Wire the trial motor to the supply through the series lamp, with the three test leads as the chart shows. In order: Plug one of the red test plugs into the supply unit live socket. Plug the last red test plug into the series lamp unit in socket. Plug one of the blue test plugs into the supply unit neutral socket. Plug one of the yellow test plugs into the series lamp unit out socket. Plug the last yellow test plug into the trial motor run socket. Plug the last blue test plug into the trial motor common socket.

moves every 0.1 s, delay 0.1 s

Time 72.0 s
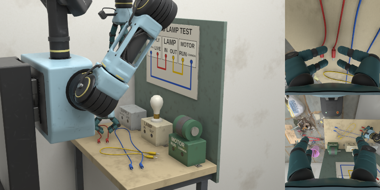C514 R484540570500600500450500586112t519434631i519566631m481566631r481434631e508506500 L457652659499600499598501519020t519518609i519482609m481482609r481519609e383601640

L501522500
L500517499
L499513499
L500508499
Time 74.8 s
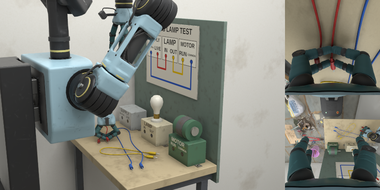C514 R484540571500600500450500586112t519434631i519566631m481566631r481434631e508506501 L458658660500600500598500519000t519504609i519493609m481489607r481511607e384602640

L500479498
L500486499
hold
L499497499
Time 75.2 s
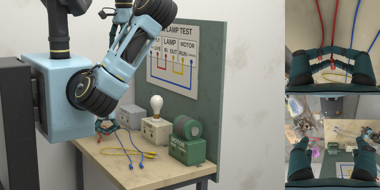C514 R484540570500600500450500586112t519434631i519566631m481566631r481434631e508506500 L458653660500600500598500519000t519504609i519493609m481489607r481511607e384601641

hold
hold
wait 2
L505493501501496500500
L510486504501492500500
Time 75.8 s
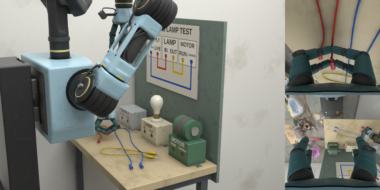C514 R484540570500600500450500586112t519434631i519566631m481566631r481434631e508506500 L458652660500600500598500519000t519504609i519493609m481489607r481511607e384601641

L514481506501482499500
L516481506500472499500e518502506
L517485506500463499500e517498509
L518490507500459499500e518498509
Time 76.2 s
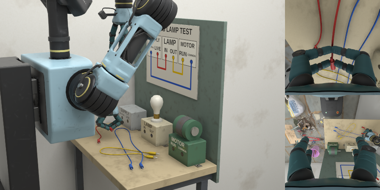C514 R484540570500600500450500586112t519434631i519566631m481566631r481434631e508506500 L463646662500600500591499542000t519504609i519493609m481489607r481511607e390601643

L516494509500457498500e517501505
L512497511500456498500e513499505
L506498513500456498500e508500502
L500499515500456498500
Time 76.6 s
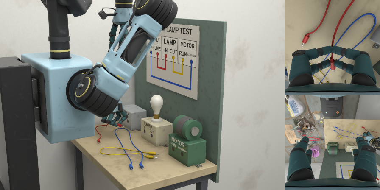C514 R484540570500600500450500586112t519434631i519566631m481566631r481434631e508506500 L468645666502600501558499581000t519504609i519493609m481489607r481511607e394601645

L495499517500456498500
L492500518500456499500
L490500519500456499500i500519482e496498500
L489501521500458499500e495496502
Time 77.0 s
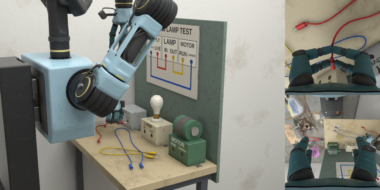C514 R484540570500600500450500586112t519434631i519566631m481566631r481434631e508506500 L467645671503600501515498599000t519504609i519493609m481489607r481511607e395602644

L486503528500464498500e496496502
L486508535500472499500
L491515535500483499500
L499521530
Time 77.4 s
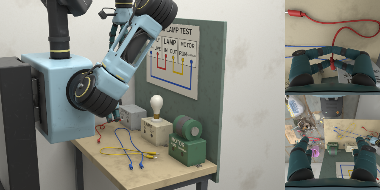C514 R484540570500600500450500586112t519434631i519566631m481566631r481434631e508506500 L462647683504600502468500595000t519504609i519493609m481489607r481511607e394601645

L507518522
L510511515
L508504508
hold
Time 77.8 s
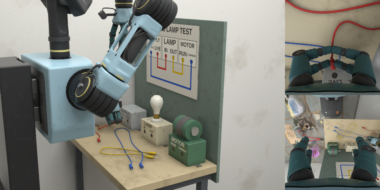C514 R484540570500600500450500586112t519434631i519566631m481566631r481434631e508506500 L464653691504600501464500593000t519504609i519493609m481489607r481511607e400602646

hold
hold
hold
hold
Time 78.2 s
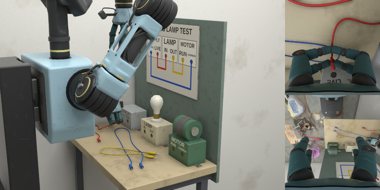C514 R484540570500600500450500586112t519434631i519566631m481566631r481434631e508506500 L465653691504600502464499593000t519504609i519493609m481489607r481511607e400602646

hold
L502499498
L504499497500499500500
L505499498
L506499500
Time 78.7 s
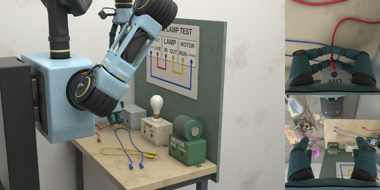C514 R484540570500600500450500586112t519434631i519566631m481566631r481434631e508506500 L466653691504600502464499593000t519504609i519493609m481489607r481511607e401602646

L506499502
L505499502
L505499502
L505499502
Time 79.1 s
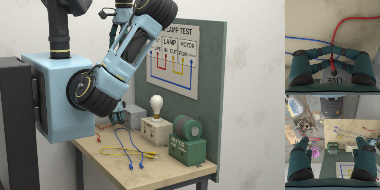C514 R484540570500600500450500586112t519434631i519566631m481566631r481434631e508506500 L468653692504600502463500593000t519504609i519493609m481489607r481511607e403602646

L506499503
L508498503
L509499504
L511499504
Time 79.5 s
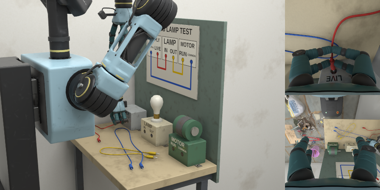C514 R484540570500600500450500586112t519434631i519566631m481566631r481434631e508506500 L470653693504600502463500593000t519504609i519493609m481489607r481511607e406602647

L511499505
L512498505
hold
hold
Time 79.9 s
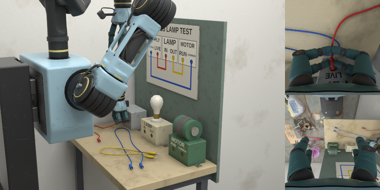C514 R483540570500600500450500586112t519434631i519566631m481566631r481434631e508506501 L472653695504600502463500593000t519504609i519493609m481489607r481511607e410601647

L503500500
L499500498
L498500497
L498500497
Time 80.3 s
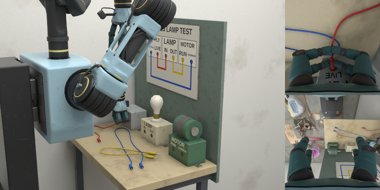C514 R484540570500600500450500586112t519434631i519566631m481566631r481434631e508506500 L472653695504600503463499593000t519504609i519493609m481489607r481511607e409601647

L498499497
hold
hold
hold
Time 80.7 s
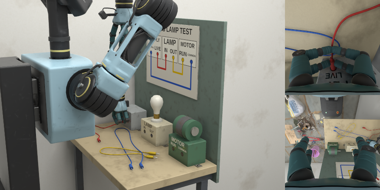C514 R484540570500600500450500586112t519434631i519566631m481566631r481434631e508506500 L472653694504600502463500593000t519504609i519493609m481489607r481511607e408601647

L500499498t500490490i500517485m500515488r500485488
L501500498t500499495i500506492m500506494r500494494
Lt500511499i500492499m500496500r500505500
L500498498t500513500i500487500m500491501r500509501
L497489496t500514502i500485502m500490502r500509502
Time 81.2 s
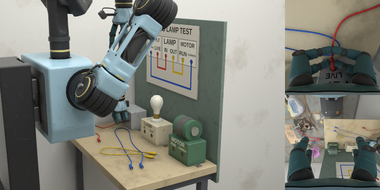C514 R484540570500600500450500586112t519434631i519566631m481566631r481434631e508506500 L472653694504600502463500593002t519509607i519492607m481487607r481513607e409601647

L492479492500501500500i500491502m500493502r500508502
L485474483501508500500t500504501m500497501r500503501
L478474475501516500500t500501500e469496499
L475480471500525501500r500499500
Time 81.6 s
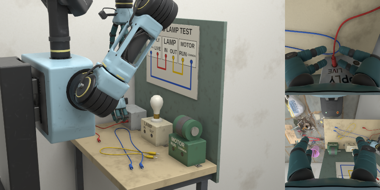C514 R484540570500600500450500586112t519434631i519566631m481566631r481434631e508506500 L469647691504600503468499595024t519520609i519480609m481479609r481521609e401600647

L474487471500533501500m500501500
L477493473500538502500
L479496475500540502500
L481498476500541502500
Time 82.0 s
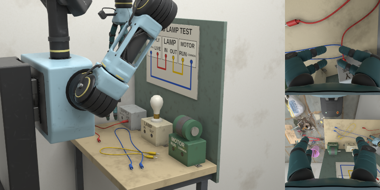C514 R484540570500600500450500586112t519434631i519566631m481566631r481434631e508506500 L461642682504600503506497600024t519520609i519480609m481480609r481520609e389596647

L481499477500542502500e476486498
L482500477500542502500
L483501476499542502500
L484502475499541502500
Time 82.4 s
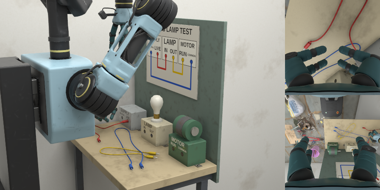C514 R484540570500600500450500586112t519434631i519566631m481566631r481434631e508506500 L455642674503600502553497585024t519520609i519480609m481480609r481520609e381591646

L484504474500540502500
L484508474500537502500
L485512475500533502500
L488514480500525502500
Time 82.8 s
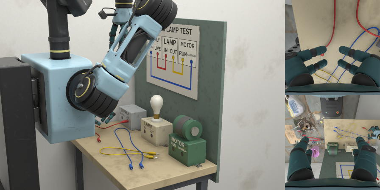C514 R484540570500600500450500586112t519434631i519566631m481566631r481434631e508506500 L449645666501600501586499552024t519520609i519480609m481480609r481520609e374588643

L492514486500518501500
L496510491
hold
hold
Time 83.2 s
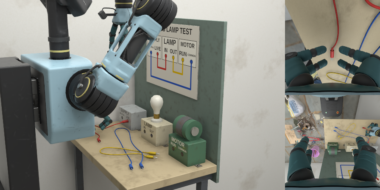C514 R484540570500600500450500586112t519434631i519566631m481566631r481434631e508506500 L447649661500600501594500533024t519520609i519480609m481480609r481520609e373589642

hold
L499499499500500500500
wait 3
L501505498501500501500t500503500i500497500m500497500r500503500
L501512498503500501500
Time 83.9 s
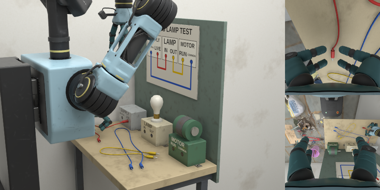C514 R484540570500600500450500586112t519434631i519566631m481566631r481434631e508506500 L447650661500600501594500533025t519521609i519480609m481480609r481520609e373589642

L501518498505499502500m500497500
L501521498506499501500e504506499
L501520498
L500517498502500500500
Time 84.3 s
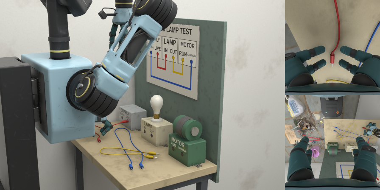C514 R484540570500600500450500586112t519434631i519566631m481566631r481434631e508506500 L447657661498600506594500534030t519523609i519477609m481477609r481523609e374590642

L499514499
L499512499
L500507499
hold
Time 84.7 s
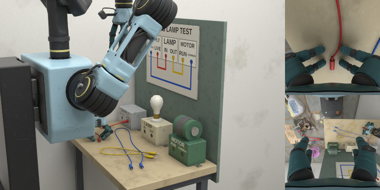C514 R484540570500600500450500586112t519434631i519566631m481566631r481434631e508506500 L447661661498600506594500534030t519523609i519477609m481477608r481523608e375591642

hold
Lt500495500i500505500m500504501r500496501
hold
Lt500495500i500505500r500496501
Lt500495500i500505500m500504501r500496501
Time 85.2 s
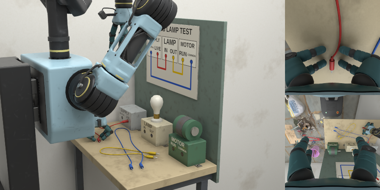C514 R484540570500600500450500586112t519434631i519566631m481566631r481434631e508506501 L447661661498600506594500534022t519519609i519481609m481480608r481520608e375591642

Lt500495500i500505500m500504501r500496501
Lt500495500i500505500r500496501
Lt500495500i500505500m500504501r500496501
Lt500495500i500505500m500504501r500496501
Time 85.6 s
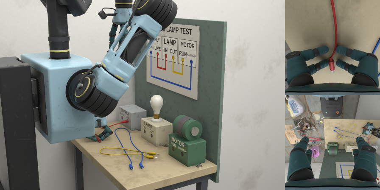C514 R484540570500600500450500586112t519434631i519566631m481566631r481434631e508506501 L447661661498600506594500534013t519514609i519485609m481484608r481516608e375591642

Lt500495500i500505500r500496501
Lt500495500i500505500m500498501r500501501
Lt500495500i500505500m500498501
Lt500495500i500505500
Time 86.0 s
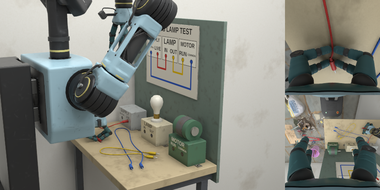C514 R484540570500600500450500586112t519434631i519566631m481566631r481434631e508506501 L447661661498600506594500534001t519508609i519491609m481486608r481513608e375591642

Lt500494499i500505499
Lt500497497i500505496m500503499r500497499
Lt500492492i500513489m500511493r500489493
Lt500488488i500519482m500518487r500482487
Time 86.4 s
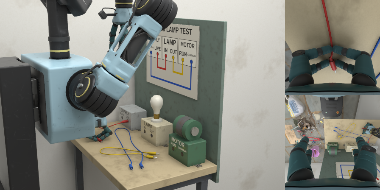C514 R484540570500600500450500586112t519434631i519566631m481566631r481434631e508506501 L447661661498600506594500534000t519507611i519492610m481486608r481513608e375591642

Lt500486487i500520481m500518486r500482485
Lt500487489i500518484r500484487
Li500517484
L499496499r500484487
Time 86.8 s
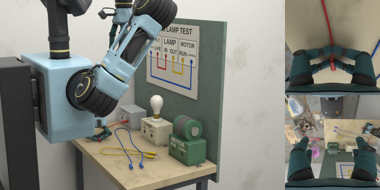C514 R484540570500600500450500586112t519434631i519566631m481566631r481434631e508506501 L447661661498600506594500534000t519505608i519495608m481488606r481510607e375591642

L499492499
L500485499
L500480498
L500478498
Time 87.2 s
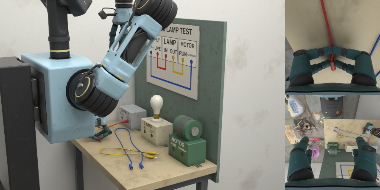C514 R484540570500600500450500586112t519434631i519566631m481566631r481434631e508506500 L447658661498600507594500534000t519505608i519495608m481489607r481510607e374590642

L499480498
L499486499
L499492499
hold
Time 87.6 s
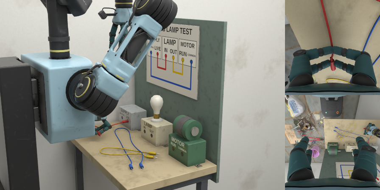C514 R484540570500600500450500586112t519434631i519566631m481566631r481434631e508506500 L447653661498600507594499534000t519505608i519495608m481489607r481510607e373588643

hold
hold
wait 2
L505493498500497500500
L511486496500493500500
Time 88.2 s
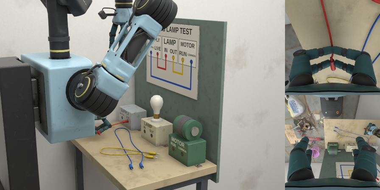C514 R484540570500600500450500586112t519434631i519566631m481566631r481434631e508506500 L447652661498600506594500534000t519505608i519495608m481489607r481510607e373588643

L518482494500484500500
L522482492500474500500
L524485491500466499500e525521503
L525489490500461499500e528528499
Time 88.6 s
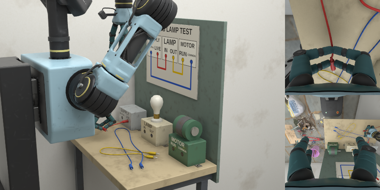C514 R484540570500600500450500586112t519434631i519566631m481566631r481434631e508506500 L454646659496600506581500558000t519505608i519495608m481489607r481510607e380591646

L525494488500459499500e529525500
L526497488500458499500e528513505
L526499487500458499500e527507506
L526500488499458499500e526505506
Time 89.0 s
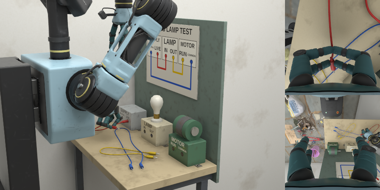C514 R484540570500600500450500586112t519434631i519566631m481566631r481434631e508506500 L463644655495600504544499590000t519505608i519495608m481489607r481510607e390597647

L527502488499458498500e527506504
L529505489499458498500e528509501
L530509491499460498500
L531512492499463499500
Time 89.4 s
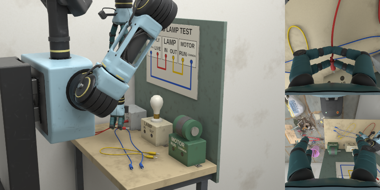C514 R484540570500600500450500586112t519434631i519566631m481566631r481434631e508506500 L472646652495600500501500600000t519505608i519495608m481489607r481510607e397599647

L529514495500471499500
L527514498500479499500
L522511501
L518507503500495499500
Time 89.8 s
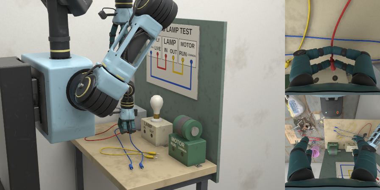C514 R484540570500600500450500586112t519434631i519566631m481566631r481434631e508506500 L483651651496600497467501594000t519505608i519495608m481489607r481510607e410606644

L511502503
hold
hold
hold
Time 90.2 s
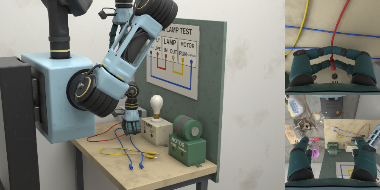C514 R484540570500600500450500586112t519434631i519566631m481566631r481434631e508506501 L486652652496600497466501594000t519505608i519495608m481489607r481510607e412606644

L499499499501500500500
hold
hold
hold
L501500499
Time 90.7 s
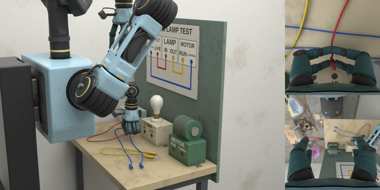C514 R484540570500600500450500586112t519434631i519566631m481566631r481434631e508506500 L486652652496600498466500594000t519505608i519495608m481489607r481510607e412606644

L503501500
L506500501
L507500502
L506499502
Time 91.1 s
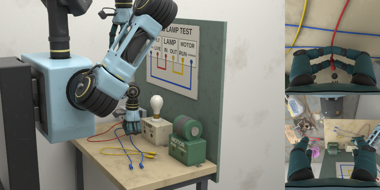C514 R484540570500600500450500586112t519434631i519566631m481566631r481434631e508506500 L487652653496600498466501594000t519505608i519495608m481489607r481510607e413606643

L505499502
L505499502
L506498502
L507499503
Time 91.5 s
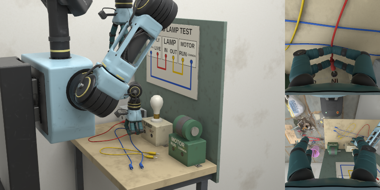C514 R484540570500600500450500586112t519434631i519566631m481566631r481434631e508506500 L489652654496600498466501594000t519505608i519495608m481489607r481510607e416606643

L507499503
L508499504
L510499505
L511499505
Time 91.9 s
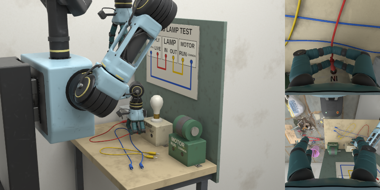C514 R484540570500600500450500586112t519434631i519566631m481566631r481434631e508506501 L491652655496600498466500594000t519505608i519495608m481489607r481510607e418606643

L511499505
L510499505
L507500503r500484486
L502500500
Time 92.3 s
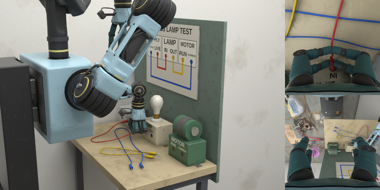C514 R484540570500600500450500586112t519434631i519566631m481566631r481434631e508506501 L493652656496600498466500594000t519505608i519495608m481489607r481510607e421605643

L499500498
L498500498
L497500497
hold
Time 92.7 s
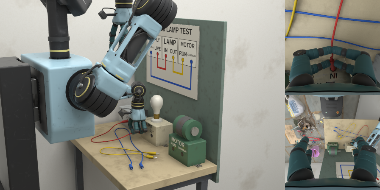C514 R484540571500600500450500586112t519434631i519566631m481566631r481434631e508506501 L493652656497600498466500594000t519505608i519495608m481489607r481510607e420605643

hold
hold
L499499498t500489490m500516487
L500499499t500495494i500510490m500511492r500489491
Lt500506499i500497497m500500498r500500498
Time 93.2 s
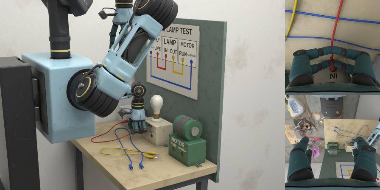C514 R484540570500600500450500586112t519434631i519566631m481566631r481434631e508506500 L493652656496600498465500594000t519505608i519495608m481489607r481510607e420605643

L500498498t500512501i500486501m500492502r500509502
L498489495t500513502i500484502m500491502r500510502
L496479489500501500500t500512502i500484502m500491503r500510502e496490509
L495473476500507500500t500506501i500488502m500495502r500505501e494484514
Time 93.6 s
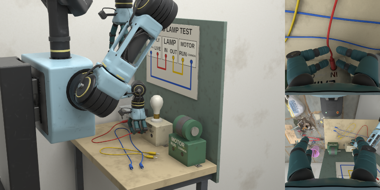C514 R484540571500600500450500586112t519434631i519566631m481566631r481434631e508506500 L493650655496600498466500594020t519518609i519482609m481481609r481519609e419604644

L496473462499514500500t500502500i500496500m500499500r500501500e495481515
L497480454499523500500i500501500e499485511
L499488452499529500500i500503500m500501500e503492505
L500495454498534500500i500503500
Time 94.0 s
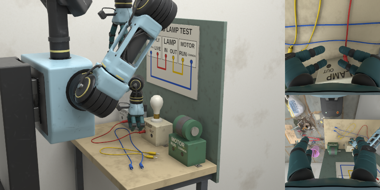C514 R484540570500600500450500586112t519434631i519566631m481566631r481434631e507506501 L491642641496600499488500599026t519521609i519478609m481480609r481521609e418599648

L501498455498537500500
L502499457498539500500e511498499
L503499459499539499500e513494501
L503499460499539499500e514495500
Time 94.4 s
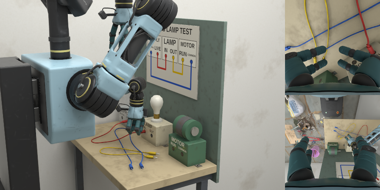C514 R484540570500600500450500586112t519434631i519566631m481566631r481434631e507506501 L492642627496600500533502594024t519520609i519480609m481480609r481520609e422598648

L504500460499539499500
L505500459499539499500
L505500459499538499500
L506501457499537498500
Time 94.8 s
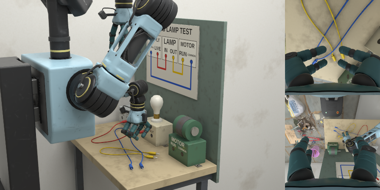C514 R484540570500600500450500586112t519434631i519566631m481566631r481434631e507506501 L494642613497600501572502569024t519520609i519480609m481480609r481520609e428599646

L506504455499536498500
L506508455499534498500
L505512457500530499500
L503516466500523499500
